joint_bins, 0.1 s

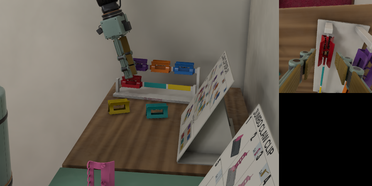R joints 20 49 96 -33 36 108, 787 -383 893, -6 -32 -95, 98 -18 0, 52. Torso joints 160. Camera -1140 -656 1386, 95 11 -29, 12 -99 1

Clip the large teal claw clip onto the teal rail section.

129 126 129 129 129 126 76 128
